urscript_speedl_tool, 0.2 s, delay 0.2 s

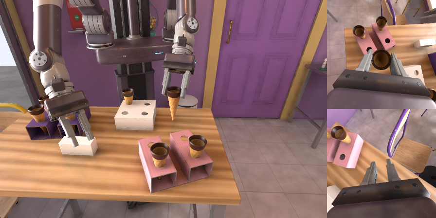R -218 322 396, 40 80 -45, -74 -1 -67, 30. L 32 259 549, -20 79 -58, -94 0 33, 49. Base. Camera 1307, 0 50 86, 100 0 0

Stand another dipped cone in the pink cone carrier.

speedl(in_tool([0.001, 0.001, 0.002, 0.00, 0.00, 0.00]), a=5) # right
rq_move(174) # right
speedl(in_tool([0.029, -0.108, 0.122, 0.01, 0.02, -0.01]), a=5) # left
rq_move(129) # left
set_base([0.000, 0.000, 0.00])
